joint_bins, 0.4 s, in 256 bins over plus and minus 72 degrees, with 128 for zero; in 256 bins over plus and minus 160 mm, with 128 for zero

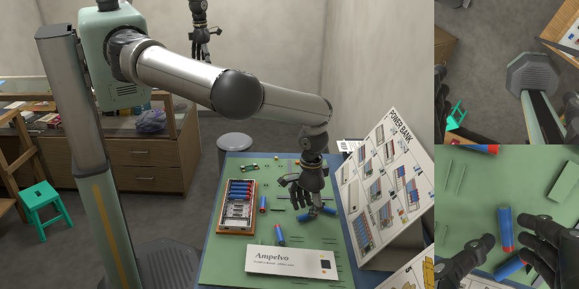R joints 86 68 -112 92 -65 -2 23, 468 -464 52, -1 0 -100, -2 100 0, 25, tips 0 -22 145, 23 21 146, 0 21 146, -23 21 147. L joints -27 133 30 130 -61 25 -113, 414 298 302, 0 0 -100, 0 -100 0, 126, tips 0 76 145, 23 -74 147, 0 -74 147, -23 -74 147. Torso joints 790. Base. Camera 0 -1123 735, 26 83 -50, 94 -34 -7

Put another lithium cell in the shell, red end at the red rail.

124 125 127 124 132 128 127 52 128 128 128 128 128 128 128 128 128 128 128 128 128 128 128 128 128 128 128 255 128 128 128 128 128 128 128 128 128 128 128 128 128 128 128 128
